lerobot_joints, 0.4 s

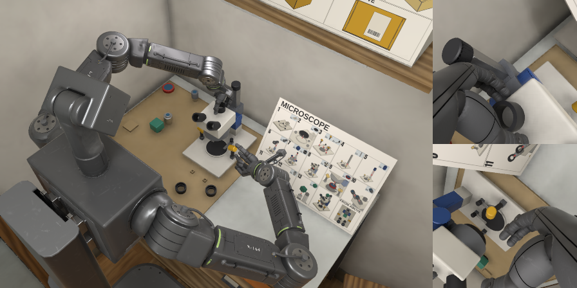R joints 44 52 -65 105 99 -35 121, 502 -66 188, 17 98 7, 20 4 -98, 52, tips 13 7 104, 20 71 105, 5 72 105, -8 33 55, -18 33 50. L joints 99 23 -111 81 81 -65 65, 594 82 218, -28 0 -96, -96 -5 28, 51, tips 13 -8 105, 20 -71 106, 5 -71 106, -9 -34 52, -18 -33 47. Torso joints 775. Base. Camera -184 -555 1278, 48 40 -78, 64 -77 0
{"right_j1.pos": 44.2, "right_j2.pos": 52.1, "right_j3.pos": -65.0, "right_j4.pos": 104.6, "right_j5.pos": 99.0, "right_j6.pos": -34.7, "right_j7.pos": 121.0, "right_grip.pos": 64, "right_thumb_x.pos": 12.7, "right_thumb_y.pos": 7.0, "right_thumb_z.pos": 104.3, "right_index_x.pos": 19.8, "right_index_y.pos": 71.0, "right_index_z.pos": 105.0, "right_middle_x.pos": 4.9, "right_middle_y.pos": 71.7, "right_middle_z.pos": 105.4, "right_ring_x.pos": -8.1, "right_ring_y.pos": 33.5, "right_ring_z.pos": 55.1, "right_little_x.pos": -17.6, "right_little_y.pos": 33.2, "right_little_z.pos": 49.7, "left_j1.pos": 98.7, "left_j2.pos": 23.3, "left_j3.pos": -110.6, "left_j4.pos": 81.4, "left_j5.pos": 80.9, "left_j6.pos": -64.7, "left_j7.pos": 64.8, "left_grip.pos": 63, "left_thumb_x.pos": 12.6, "left_thumb_y.pos": -7.6, "left_thumb_z.pos": 104.7, "left_index_x.pos": 19.7, "left_index_y.pos": -71.3, "left_index_z.pos": 105.5, "left_middle_x.pos": 5.1, "left_middle_y.pos": -70.9, "left_middle_z.pos": 105.6, "left_ring_x.pos": -8.5, "left_ring_y.pos": -34.0, "left_ring_z.pos": 51.9, "left_little_x.pos": -18.2, "left_little_y.pos": -33.1, "left_little_z.pos": 47.5, "t1.pos": 774.8, "forward.pos": 0.0, "left.pos": 0.0, "turn_left.pos": 0.0}

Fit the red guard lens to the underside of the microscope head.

{"right_j1.pos": 44.2, "right_j2.pos": 52.2, "right_j3.pos": -65.1, "right_j4.pos": 104.8, "right_j5.pos": 98.9, "right_j6.pos": -34.6, "right_j7.pos": 121.1, "right_grip.pos": 64, "right_thumb_x.pos": 12.6, "right_thumb_y.pos": 7.1, "right_thumb_z.pos": 104.3, "right_index_x.pos": 19.7, "right_index_y.pos": 71.2, "right_index_z.pos": 105.0, "right_middle_x.pos": 4.9, "right_middle_y.pos": 71.8, "right_middle_z.pos": 105.4, "right_ring_x.pos": -8.1, "right_ring_y.pos": 33.5, "right_ring_z.pos": 55.2, "right_little_x.pos": -18.0, "right_little_y.pos": 33.3, "right_little_z.pos": 49.1, "left_j1.pos": 104.4, "left_j2.pos": 28.9, "left_j3.pos": -107.7, "left_j4.pos": 93.4, "left_j5.pos": 79.4, "left_j6.pos": -66.2, "left_j7.pos": 69.4, "left_grip.pos": 62, "left_thumb_x.pos": 12.4, "left_thumb_y.pos": -8.1, "left_thumb_z.pos": 104.7, "left_index_x.pos": 19.5, "left_index_y.pos": -71.1, "left_index_z.pos": 105.5, "left_middle_x.pos": 5.1, "left_middle_y.pos": -70.3, "left_middle_z.pos": 105.5, "left_ring_x.pos": -8.6, "left_ring_y.pos": -33.4, "left_ring_z.pos": 54.7, "left_little_x.pos": -18.1, "left_little_y.pos": -33.1, "left_little_z.pos": 48.5, "t1.pos": 774.8, "forward.pos": 0.0, "left.pos": 0.0, "turn_left.pos": 0.0}
